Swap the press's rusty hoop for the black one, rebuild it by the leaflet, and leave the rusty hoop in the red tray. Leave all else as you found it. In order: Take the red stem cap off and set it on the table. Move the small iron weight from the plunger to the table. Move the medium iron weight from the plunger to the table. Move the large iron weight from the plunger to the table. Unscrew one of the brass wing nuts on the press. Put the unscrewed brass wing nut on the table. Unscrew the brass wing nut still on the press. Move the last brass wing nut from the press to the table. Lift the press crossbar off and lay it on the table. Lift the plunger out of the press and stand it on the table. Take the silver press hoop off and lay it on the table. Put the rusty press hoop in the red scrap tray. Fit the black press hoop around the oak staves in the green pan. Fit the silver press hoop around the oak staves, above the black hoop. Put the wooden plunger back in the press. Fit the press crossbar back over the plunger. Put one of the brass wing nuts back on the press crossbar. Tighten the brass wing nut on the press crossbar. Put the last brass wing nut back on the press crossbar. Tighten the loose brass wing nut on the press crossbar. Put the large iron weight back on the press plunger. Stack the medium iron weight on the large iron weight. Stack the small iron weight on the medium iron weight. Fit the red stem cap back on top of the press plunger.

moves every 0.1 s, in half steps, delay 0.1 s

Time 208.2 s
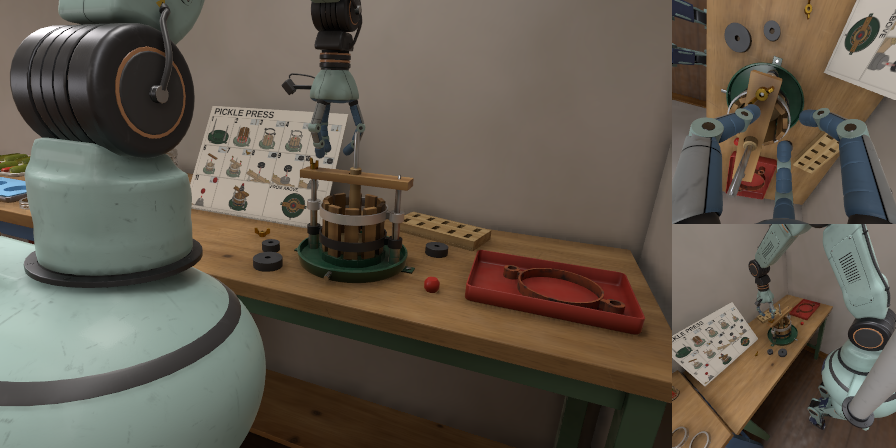C519 R499534473500600500558500582049t500461649i525514646m475514646e468426407

R457476520500446500500t500509498
R446502525500432500500
R446522525500424500500
R451532522500422500500
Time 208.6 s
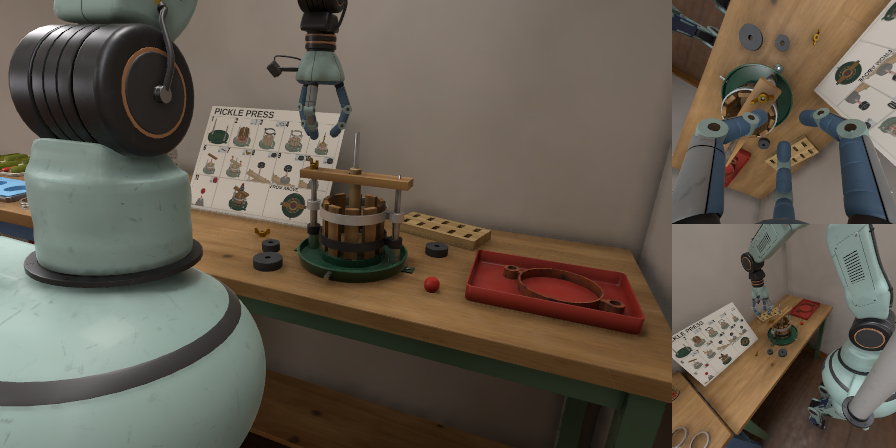C519 R491528477500600500524500597042t500470647i525514646m475514646e464425406

R457534520502422500500
R459536519502422500500
R464536515500422500500
R466538515500422500500
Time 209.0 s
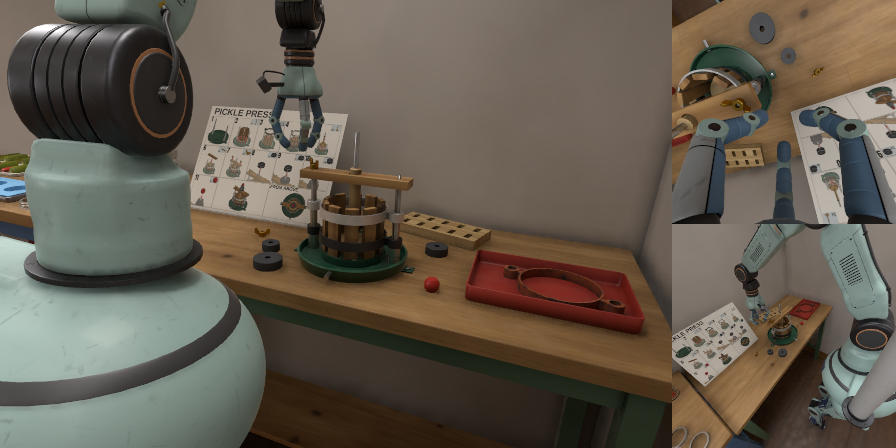C519 R481536482500600500465500594042t500471647i525514646m475514646e461427411

R468542514500422502500
R468542514500422502500
R470544514500422500500
R472546512502422500500
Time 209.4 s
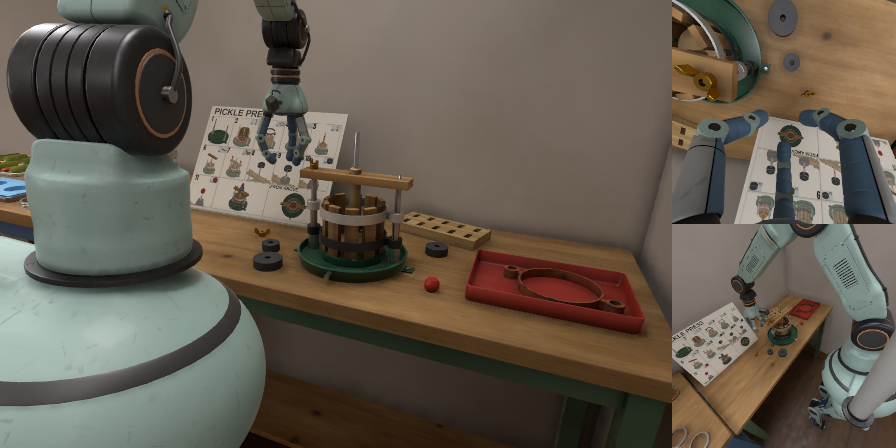C519 R474544485500600500419500559042t500471647i525514646m475514646e460431417

R474550511502422500500
R476556511500422500500
R478560511500424500500
R481568509502426500500
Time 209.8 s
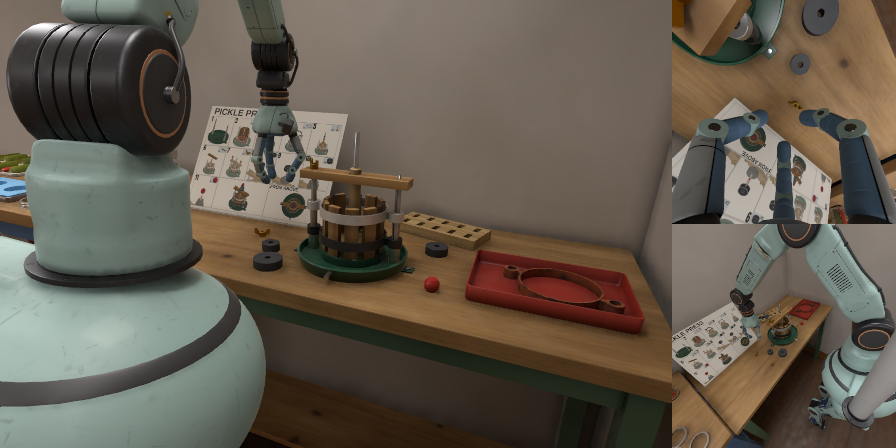C519 R468555487500600500400500504042t500471647i525514646m475514646e458436423

R485564506502436500500
R492550503500456500500
R498532500500476500500
R500514500
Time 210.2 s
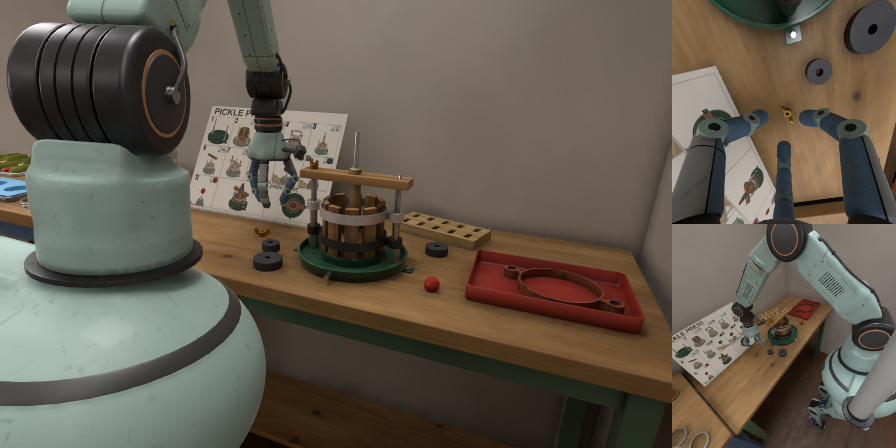C519 R465568489500600500409500458042t500471647i525514646m475514646e458443430

hold
hold
R500500500500500500500
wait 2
R487516504
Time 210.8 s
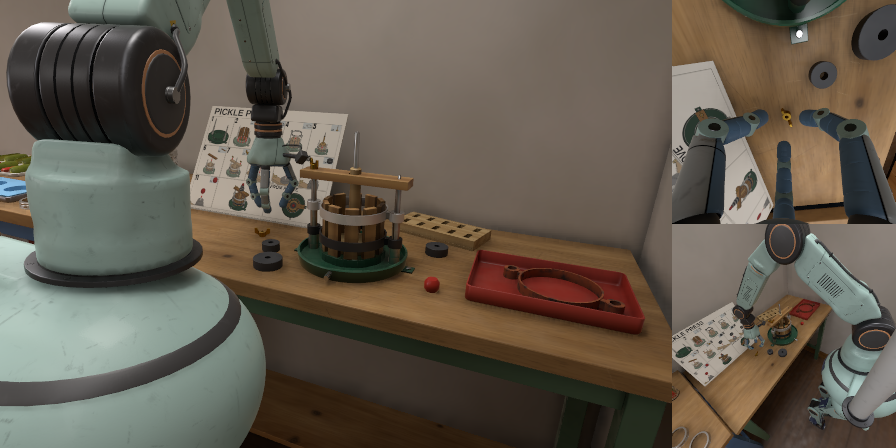C519 R465570489500600500411500455042t500471647i525514646m475514646e458444431

R476536511500502500500
R474546515
R478548511502502500500
R487548506502502500500
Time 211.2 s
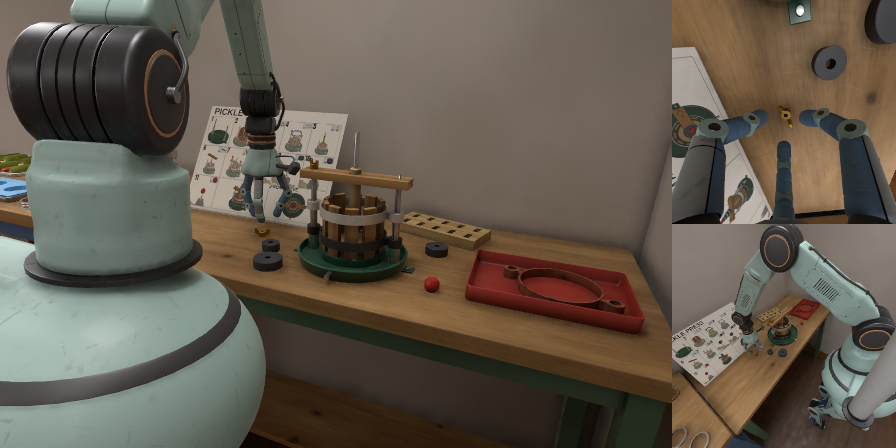C519 R461578491500600500410500456042t500471647i525514646m475514646e456448435

R496544501t500505500i496498500m504498500
R500536500
R500526500t500505500i496498500m504498500
R500514500t500505500i496497500m504498500
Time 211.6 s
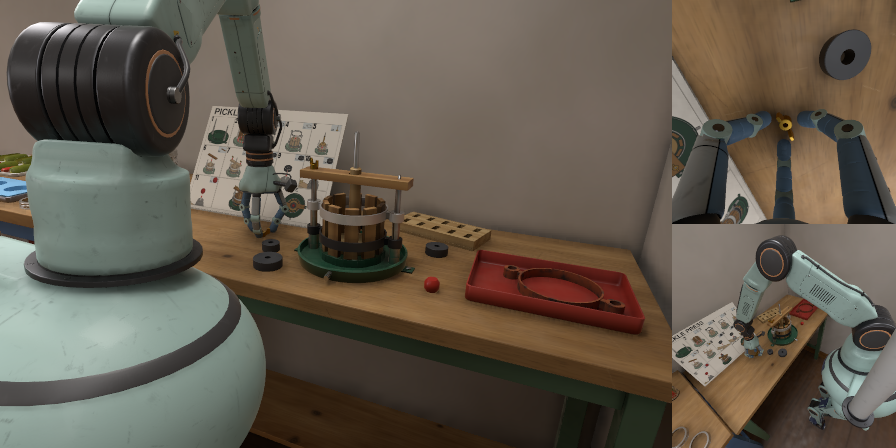C519 R460586492500600500410500456034t500475647i522513646m478513646e456455440

Rt500505500i496497500m504498500
Rt500505500m504497500
Rt500505500i496498500m504497500
Rt500505500i496498500m504497500
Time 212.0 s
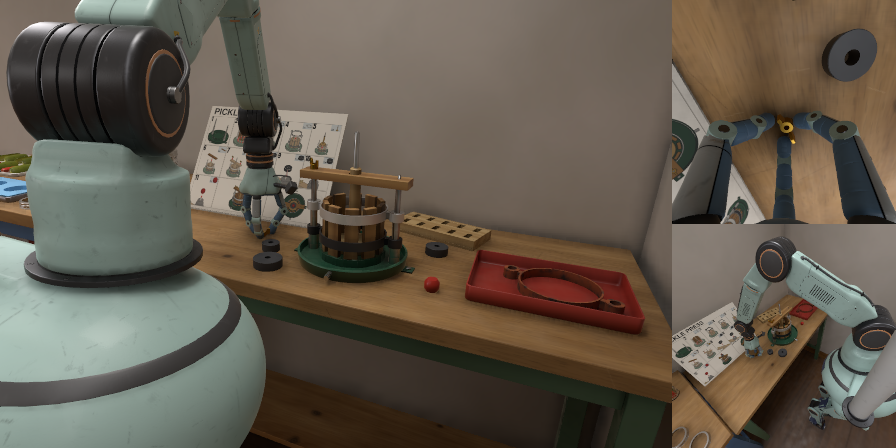C519 R460587492500600501410501456025t500480647i518510646m482510646e456455440

Rt500505500i496498500m504498500
Rt500506500i496498500m504498500
Rt500506500i496498500m504498500
Rt500506500i500499500m504497500
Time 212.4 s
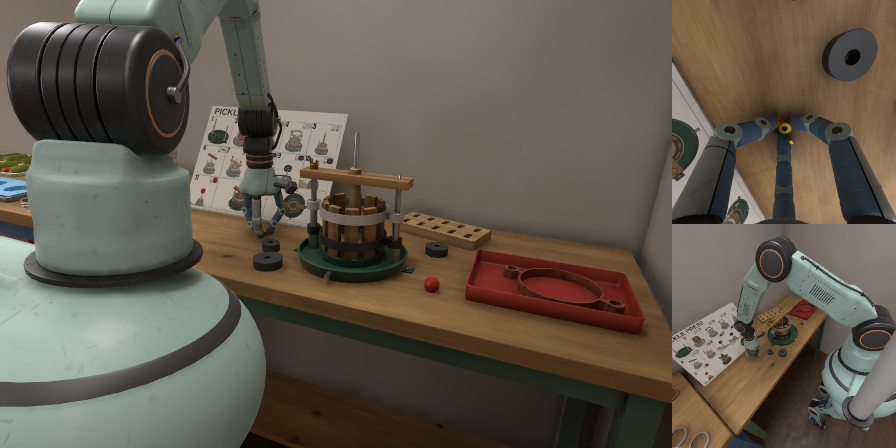C519 R460587492500600501410501456016t500485647i514508647m486508647e456455440

Rt500501500m505497500
Rt500504498i495497498m504498498
Rt500508495i488493494m509496494
Rt500513493i483491491m513493491
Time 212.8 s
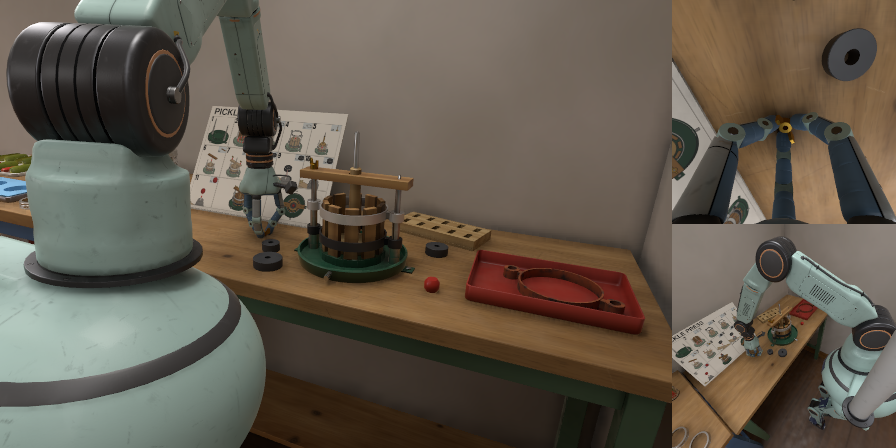C519 R460587492500600501410501456013t500486647i514508647m489506647e456455440

Ri483491491m513493492
R500502500t500512494i484491491
R500490500
R500474500
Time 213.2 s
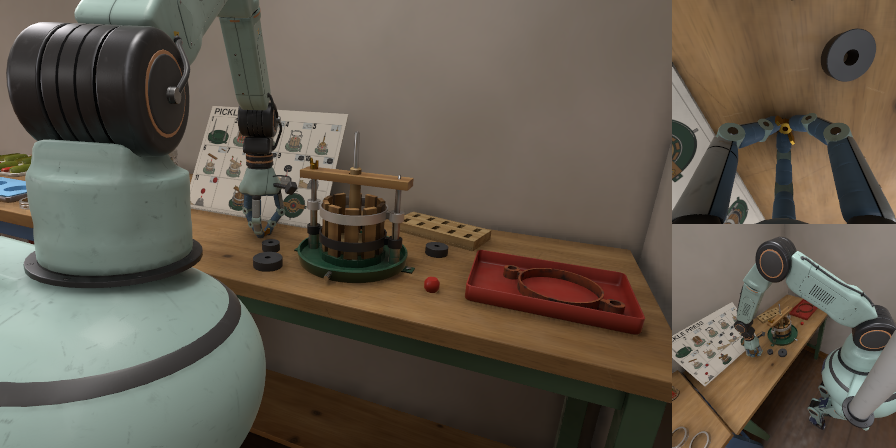C519 R460587492500600500410500456010t500487646i513508646m490506646e456455440

R500456500
R500440498
R504422488
R507410477
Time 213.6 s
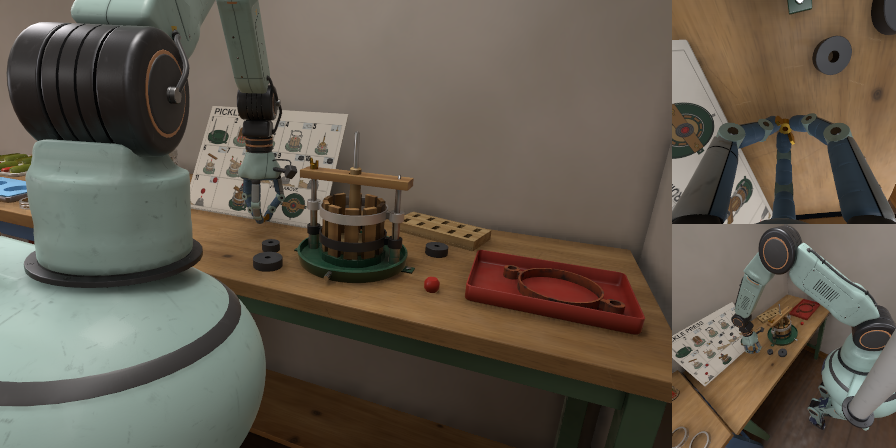C519 R460576491500600501410500456010t500487646i513508646m490506646e455450436

R514406459
R520410444
R527418435
R536424430498498500500
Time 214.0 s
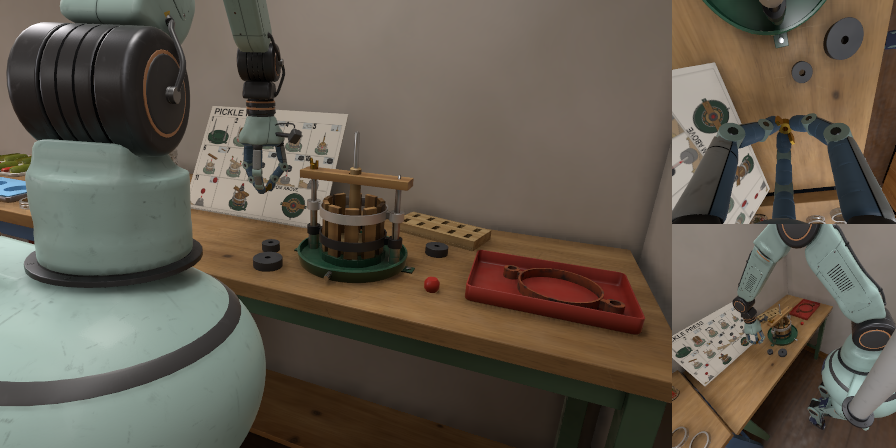C519 R463556481500600501410500456010t500487646i513508646m490506646e456435422

R542428427
R548434426i485489491
R556438427
R566440430
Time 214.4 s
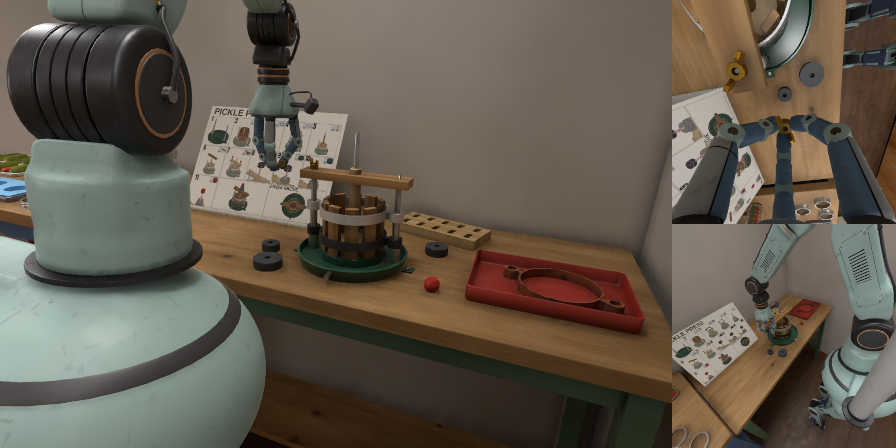C519 R473541465500600501410500456010t500487646i513508646m490506646e457423404

R573446437498498500500
R581450442
R589456452
R596462459
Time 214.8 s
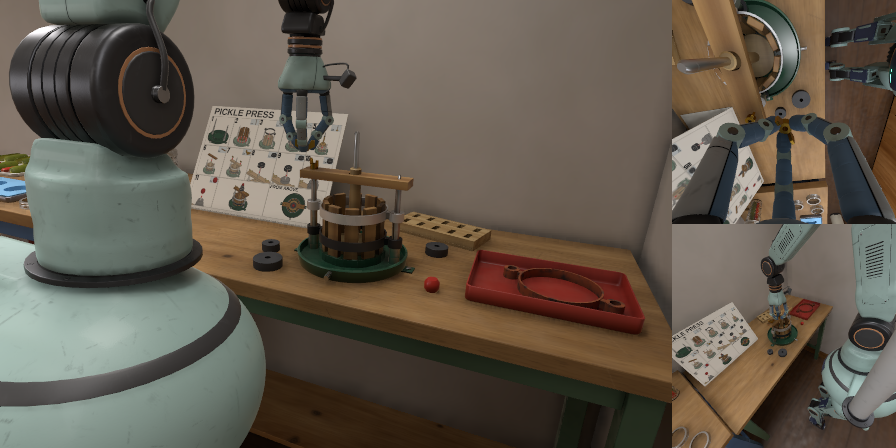C519 R489530452500600501411500455010t500487646i513508646m490506646e459417390

R605472472498498500500
R609482483
R611496497
R608510509
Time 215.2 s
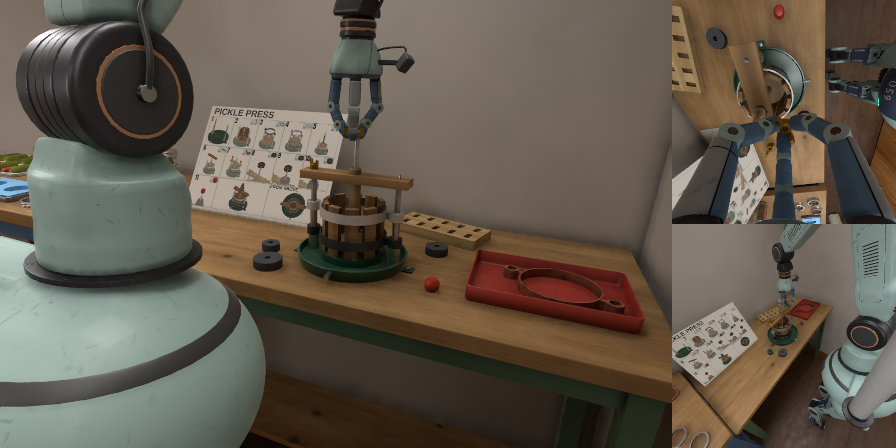C519 R511524447499600500411499454010t500487646i513508646m490506646e464417388

R597532517
R576550520
R544552514
R517542506
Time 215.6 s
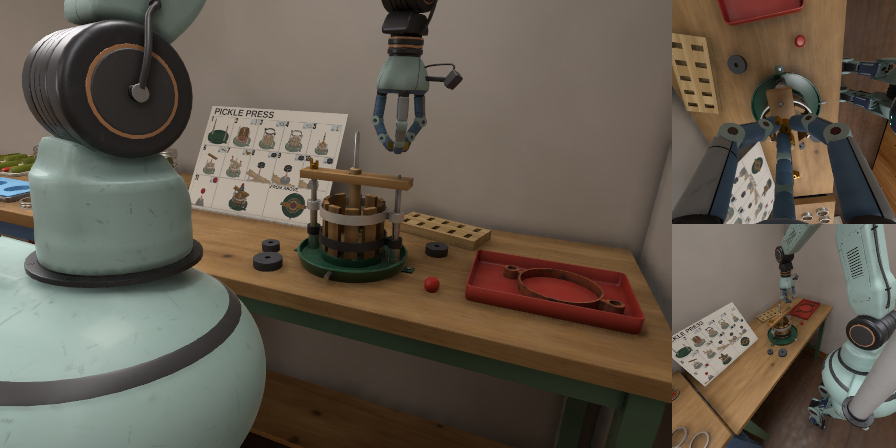C519 R530531450499600500411499454010t500487646i513508646m490506646e477424397

R504522501
R500508500
hold
hold
hold
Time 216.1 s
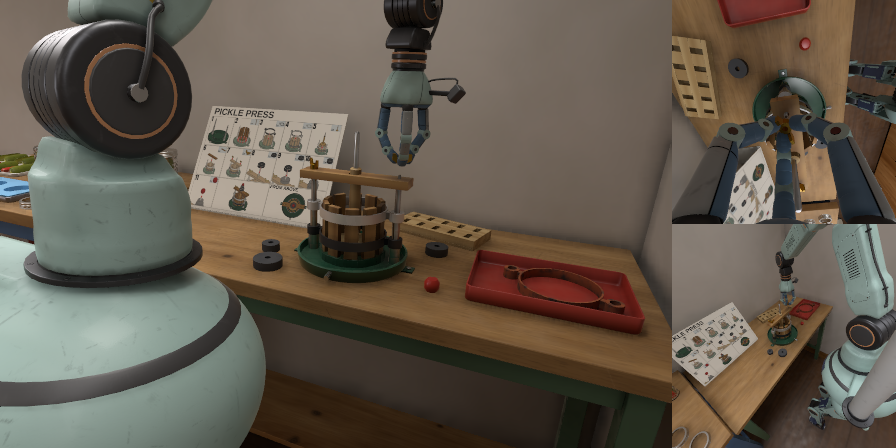C519 R531536450500600500411500454010t500487646i513508646m490506646e480426399

R498514500
R496528499
R498528502
R500520502
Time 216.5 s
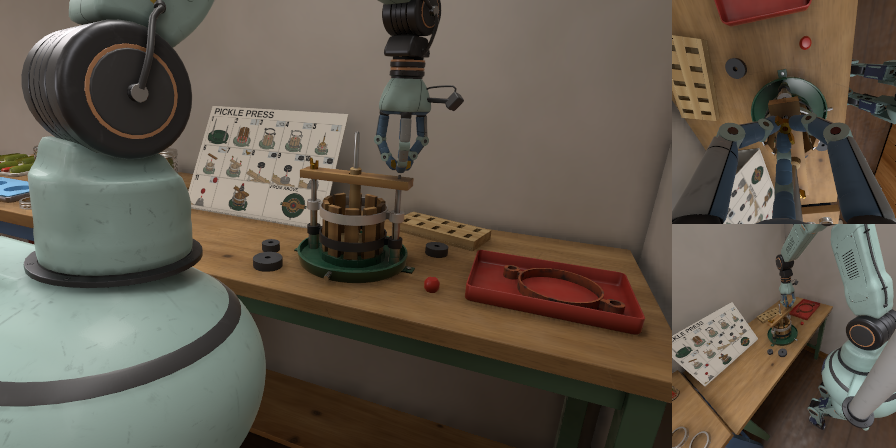C519 R530539450500600500411500454010t500487646i513508646m490506646e481427400

R500512500
hold
hold
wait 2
R500502500500542500500
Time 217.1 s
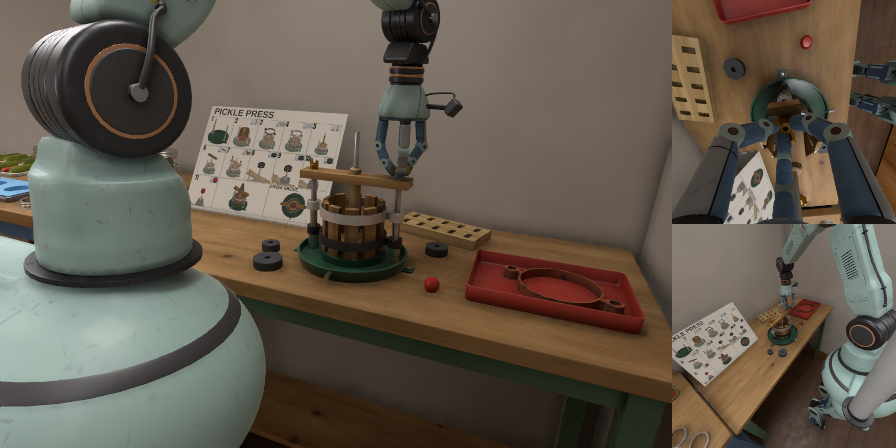C519 R530541450500600500411500454010t500488646i513508646m490506646e481428401

R502502500500588500500
R502502500500604500500t501511495i484489490m510493494
R500502498500606500500
R500502498500606500500
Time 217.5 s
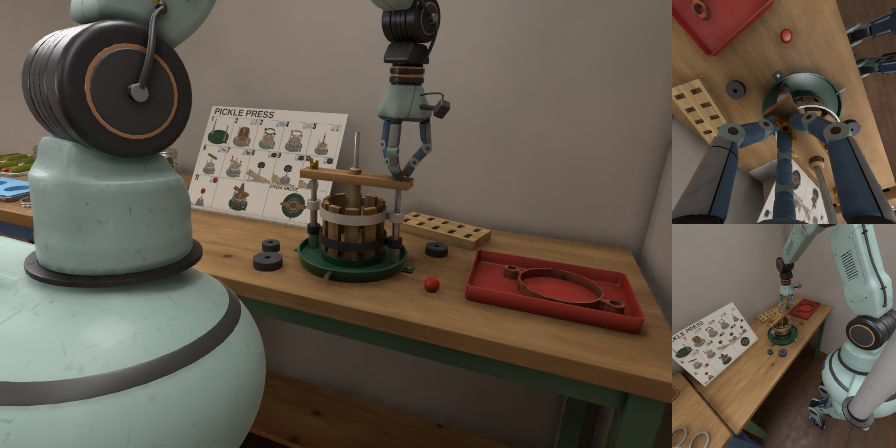C519 R530541451500600500400500504010t500488646i514507646m491506645e481428401

R500502498500606500500
R500502498500606500500
R498502498500604502500
R498502498500606502500t501512494
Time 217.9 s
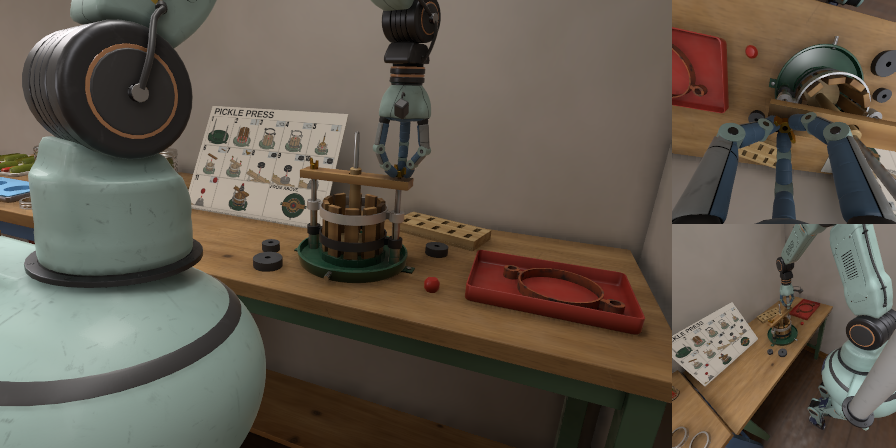C519 R531541450501600500433500574010t500487647i514507646m490505645e481428401

R498502498500606500500
R496502497500606500500
R496502499500606500500t501512494i484490490
R496502499500606502500t501512494i484490490m510494494
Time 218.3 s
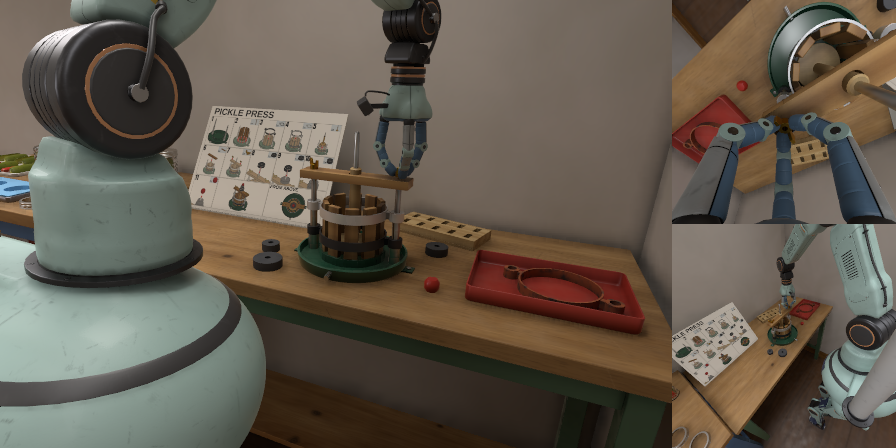C519 R531541450501600500505500600010t500487647i513507646m490505646e481428401

R496502501500606502500t501512494
R496502501500606500500t501512494
R496502501500606500500t501512494i484489490
R495502503500606500500t501512494i485489490
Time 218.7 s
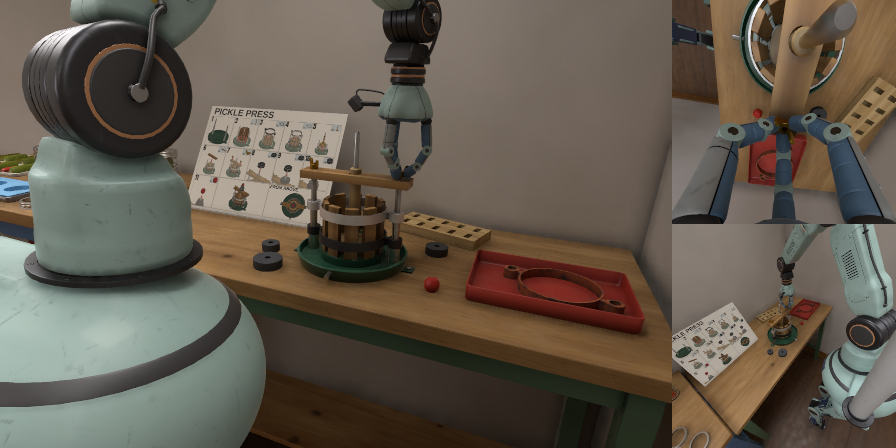C519 R531541449500600500575500566010t500487646i513508646m490505646e481428401

R495502503500600500500t501509496i488491493m508495496
R497502504500562500500t500503499i496497498m503498499
Rt500499500i501500500m499500500
R497502504502504500500t500496500i503501500m498501500
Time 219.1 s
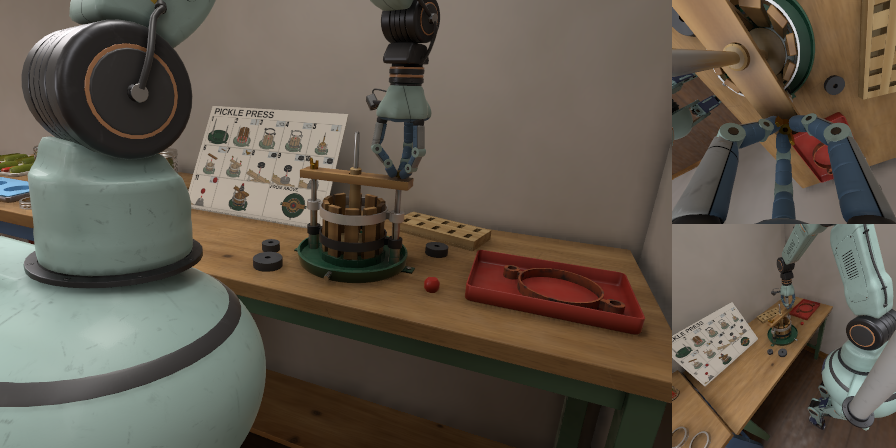C519 R530541449500600500600500506011t500488646i513508646m489506646e481428401

Rt500494500i504502500m496502500
Rt500483500i513507500m487508500
Rt500483499i511506500m485509499
R502500500t500489500i507504500m490507500
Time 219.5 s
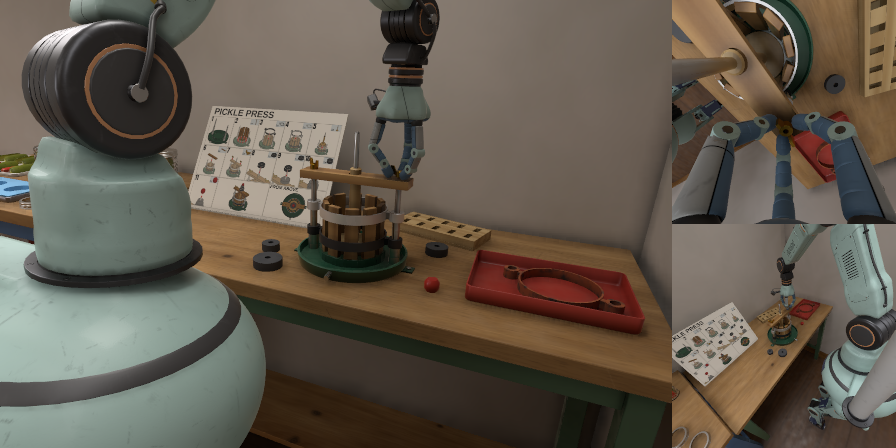C519 R530542450500600501600500504024t500480647i518511646m484509646e481428401

Rt500498500i502501500m497502500
hold
Rt500502500
hold
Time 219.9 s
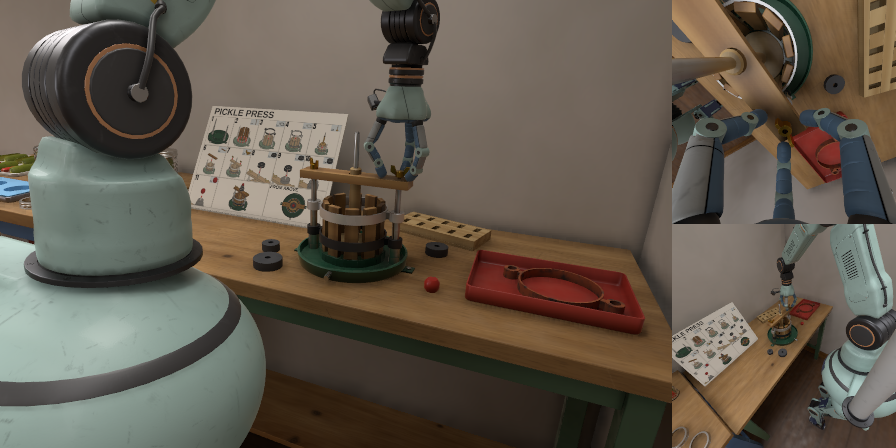C519 R530542450500600501600500504042t500470646i525515646m475514646e481428401

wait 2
R502500498498490500500
R504498499498482500500
R514496502500488500500
R521492507500496500500
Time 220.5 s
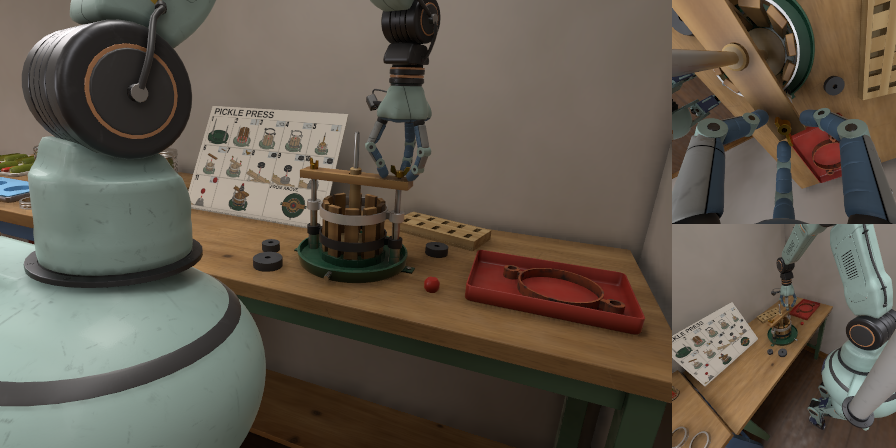C519 R530541450500600500599500511042t500471646i525515646m475514646e481428401

R520494519
R516498530
R524500528t500502500
R534500517
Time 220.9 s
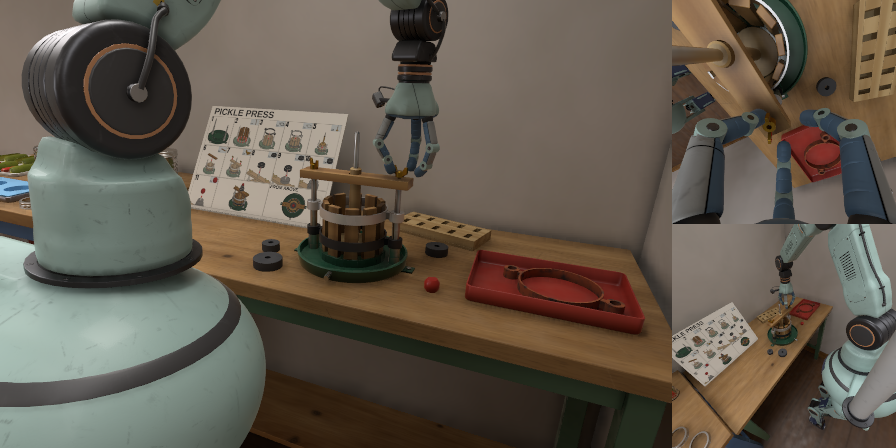C519 R534540453500600500599500513043t500469647i525515646m475514646e484430403

R537502497t500504499
R533502480t500505499
R520500468t500506499
R505500462
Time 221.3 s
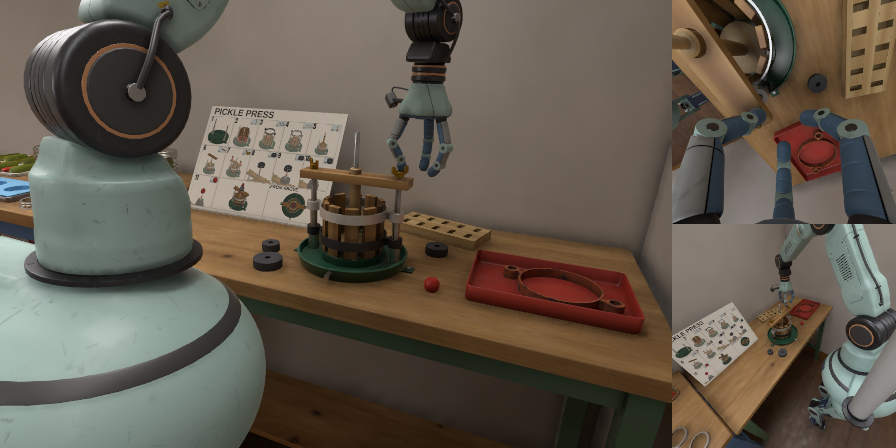C519 R541540454500600500599500513043t500469647i525515646m475514646e488433404

R485500466t500503499
R471500474
R463502489t500498500
R463502507t500496501
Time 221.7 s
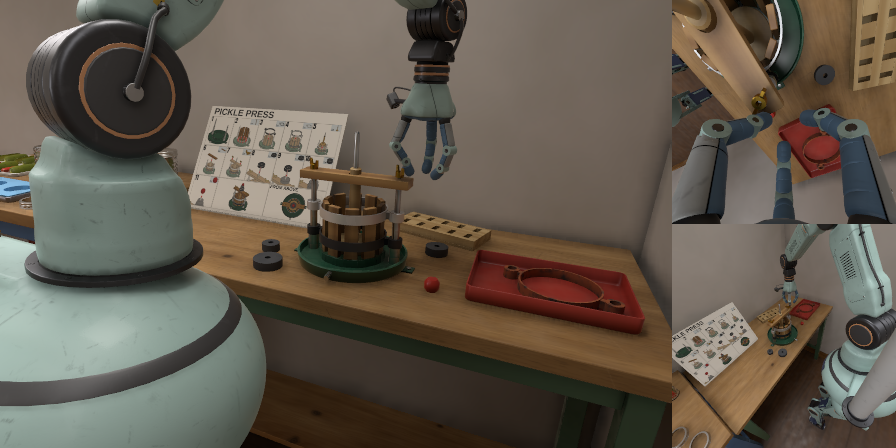C519 R540540447500600500599500513038t500477645i525515646m475514646e486430400

R470502524t500494502
R483502536t500492502
R500502542t500492503
R517506539t500493502
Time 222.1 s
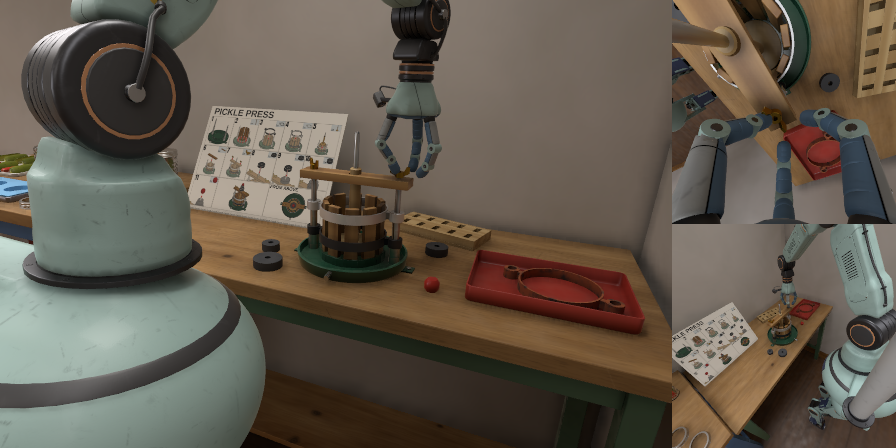C519 R534540450500600500599500513039t500475645i525515646m475514646e483429401

R532504520t500498501
R538502503t500501500
R532500484t500503499
R524500471t500506499
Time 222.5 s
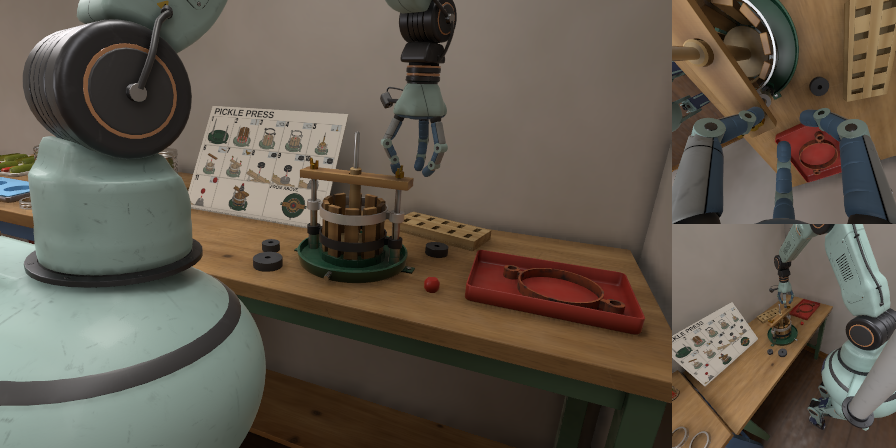C519 R539541455500600500599500513046t500465648i525515646m475514646e487433405

R509502461t500506499
R492500458t500505499
R476500470
R464500485
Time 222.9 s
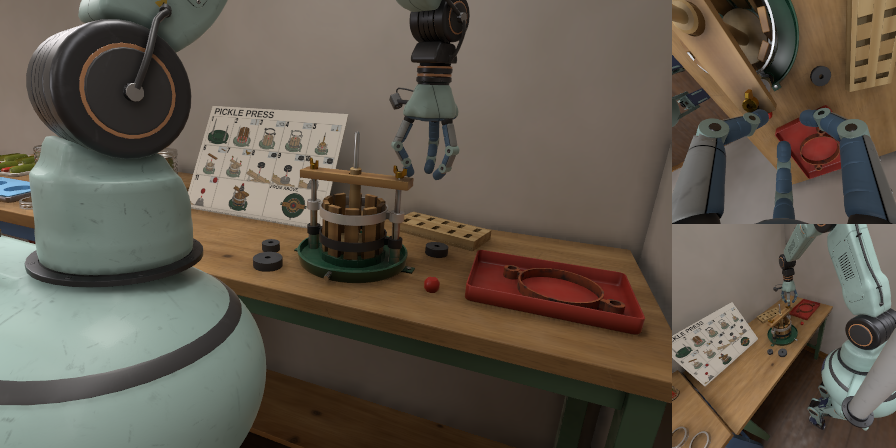C519 R542541449500600500599500512041t500473646i525515646m475514646e487431401

R461500505
R467502520t500496501
R479502534t500494502
R494502542t500493502
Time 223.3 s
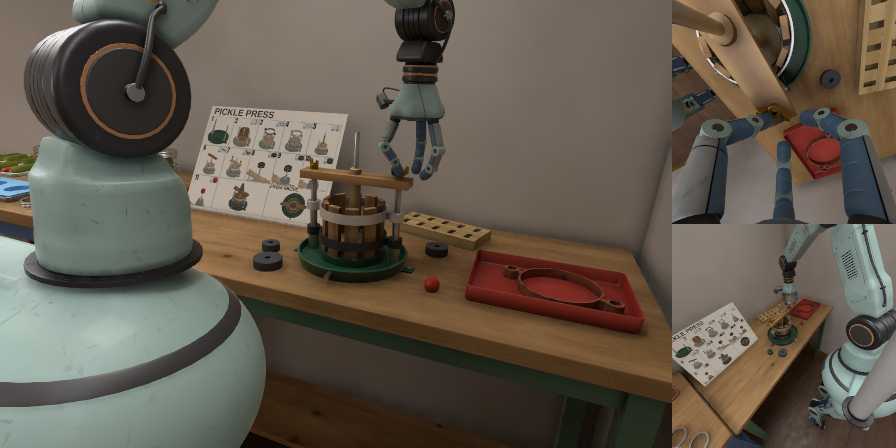C519 R535541448500600500599500513038t500477645i525515646m475514646e483429400

R515504538
R529502526t500499500
R537500507t500501500
R536500491t500503499
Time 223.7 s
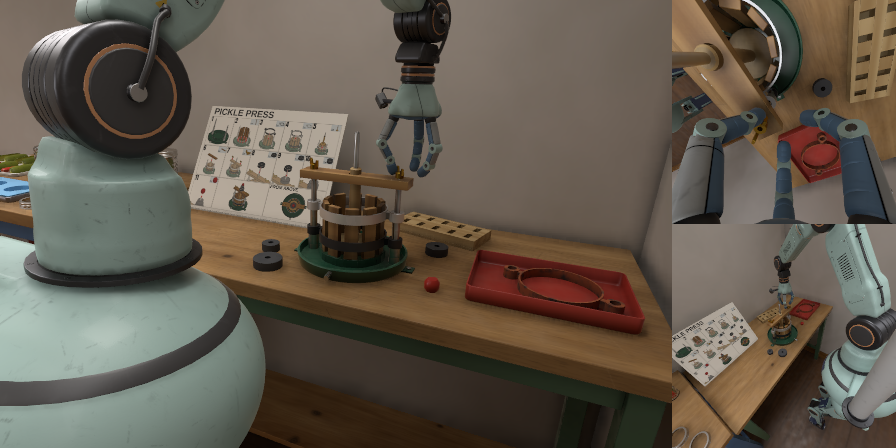C519 R537541455500600499599500513045t500467648i525515646m475514646e485432404

R526500475t500505499
R513502463t500507499
R496502459
R478500467t500504499
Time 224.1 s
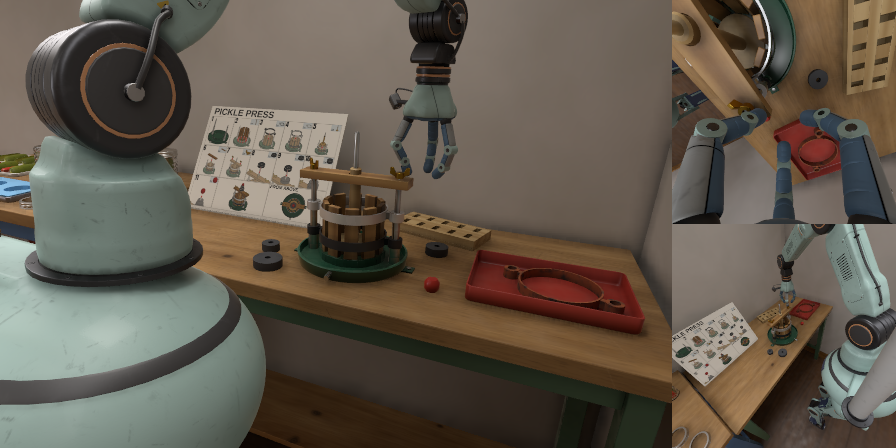C519 R542541451500600500599500512043t500470647i525515646m475514646e488432403

R466500481
R460500499t500498500
R465502517t500495501
R476502529t500494502
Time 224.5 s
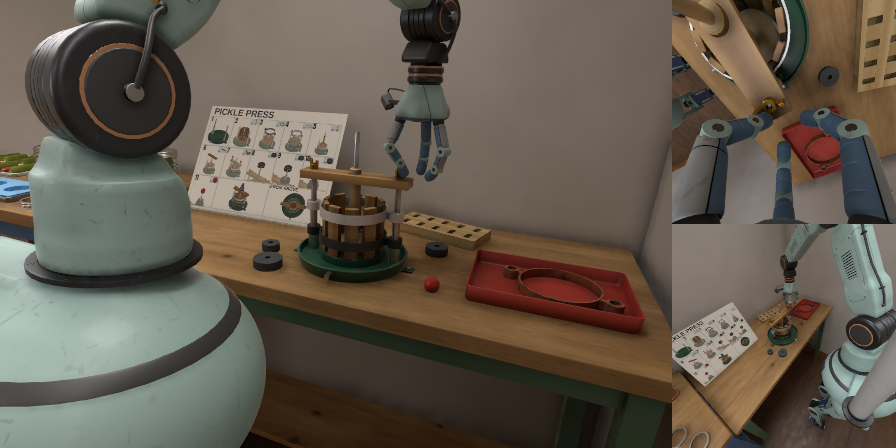C519 R537541447500600500599500513038t500477645i525515646m475514646e484429400

R493502539t500492502
R508504542t500494502
R526504530t500497501
R535502513t500501500
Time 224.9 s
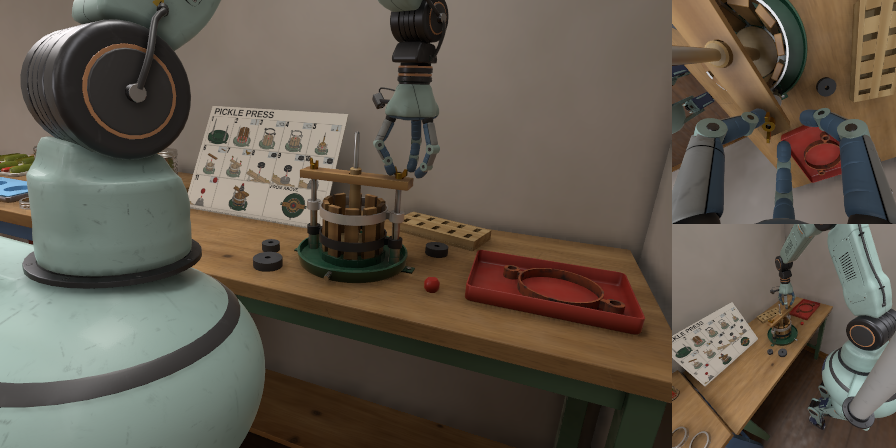C519 R535541453500600499599500513044t500468647i525515646m475514646e484431403

R535500493
R531500480t500505499
R518502474t500506499
R506502473t500507498
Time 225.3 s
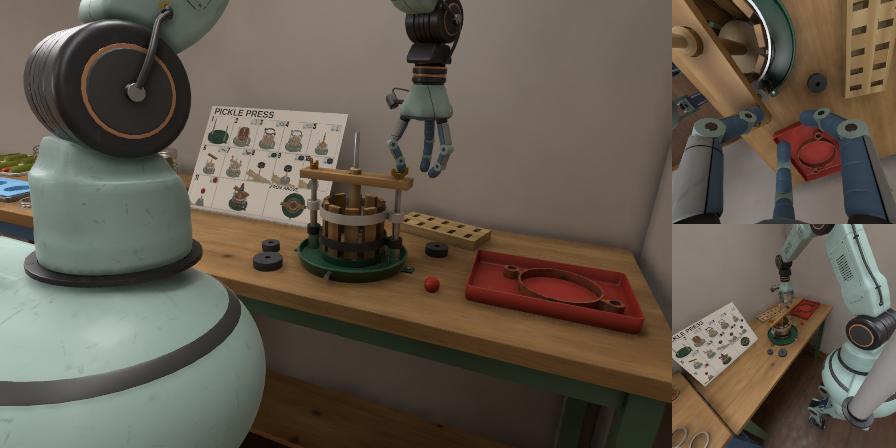C519 R541541454500600500599500513045t500466648i525515646m475514646e488433404

R497500477
R495500481t500503499
R496500485
Rt500498501
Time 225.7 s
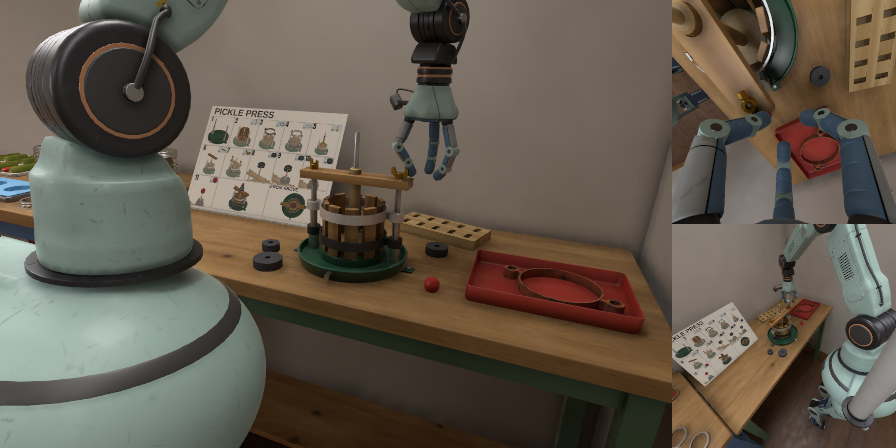C519 R542541450500600500599500512039t500475645i525515646m475514646e488432402

R497502494t500496501
Rt500495502
Rt500494502
R498502498t500493502
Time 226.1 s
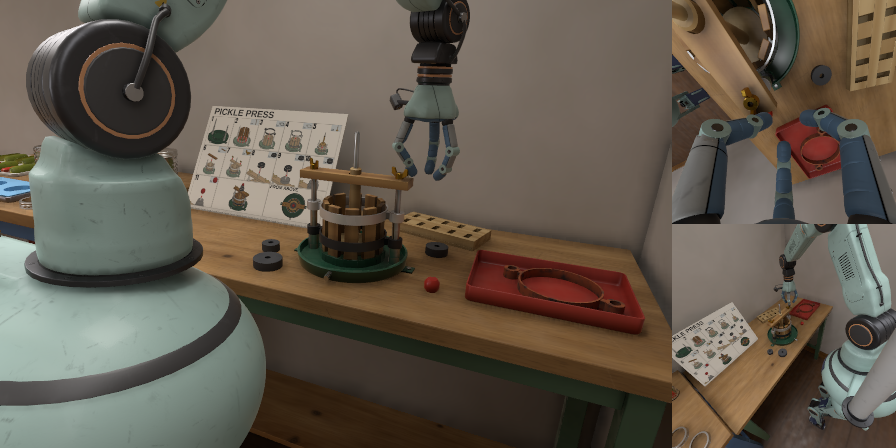C519 R542541449500600500599500512038t500476645i525515646m475514646e487431402

R501502508t500493502
R502500518t500486502i505502500m495503500
R502488516t500476501i513507501m487508501
R501472508t500482499i513507500m487507500
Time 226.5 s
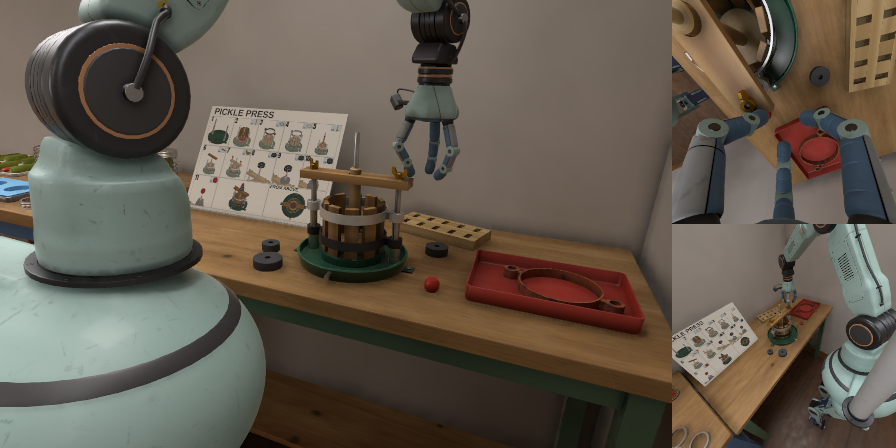C519 R542541451500600500599500513044t500469647i526515646m475515646e488433403

R498456500500498500500t500489499i509505500
R493446495500494500500t500499500
R476456483500486500500t500503500
R454474465500474500500t500504500
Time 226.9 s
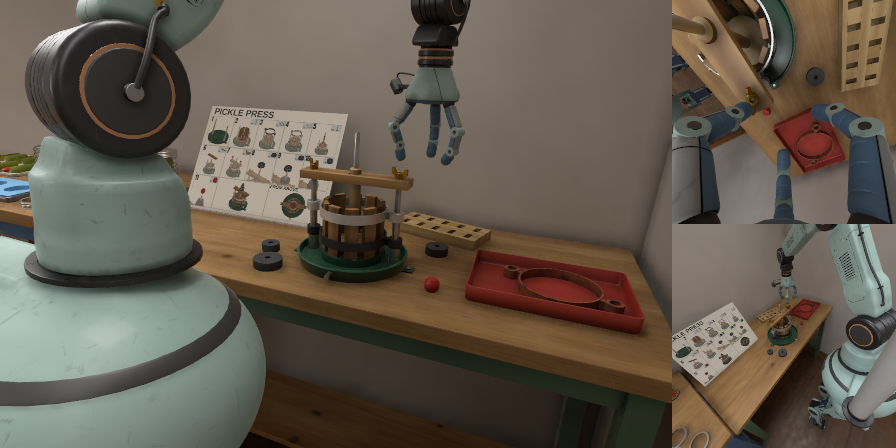C519 R542532451500600500599500515074t500452646i538522647m462521646e485430401

R432494452500460500500
R415508444500446500500
R407522445500436502500
R406530451500430502500
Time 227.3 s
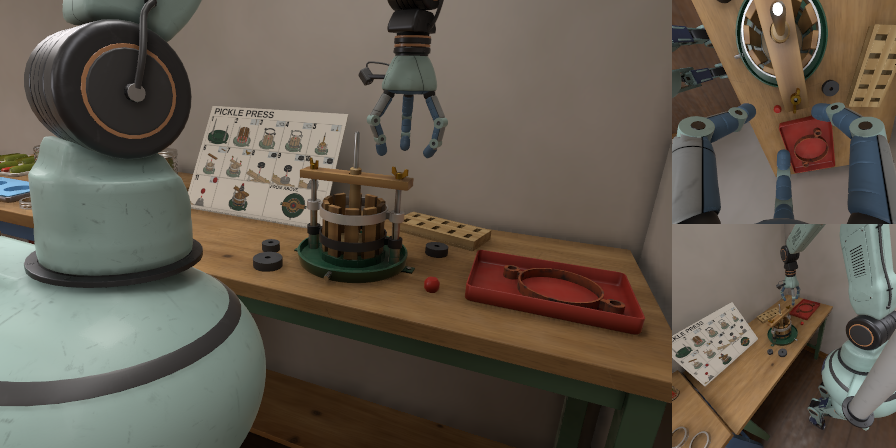C519 R528530442501600500590499543072t500456646i538522647m462522646e475421392

R409536459500426500500
R410538465498424500500
R409542473498424502500
R410548482500424502500
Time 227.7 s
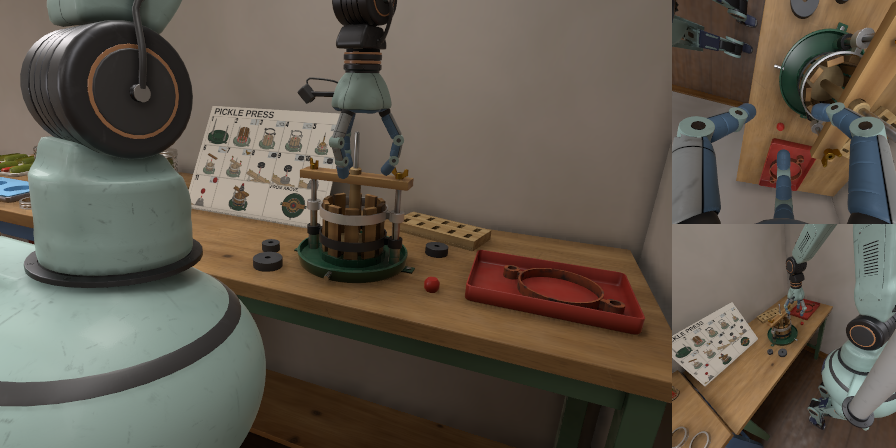C519 R508538432501600500554499584072t500456646i538522647m462522646e465417386

R410552492500422502500
R411556500500422502500
R412562512500426502500
R414564527500430500500
